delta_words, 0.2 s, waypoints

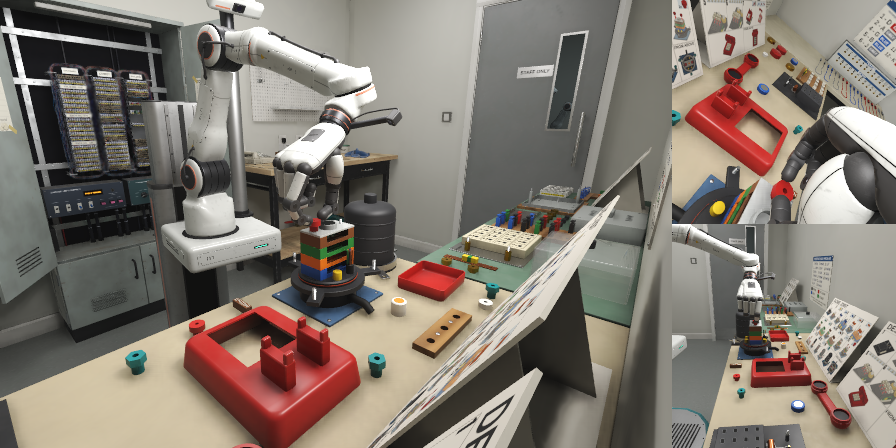R -43 191 640, -3 100 -2, -63 -3 -77, 8, tips 25 45 154, 25 86 156, 9 61 101, -14 58 89, -31 56 81. Base. Camera 361, 0 29 96, 100 -1 0

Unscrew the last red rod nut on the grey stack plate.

R down 1 away 1 ccw 23 tipright 1 close 4t500502499i501497499m500500500r500500500l500500500 B500500500
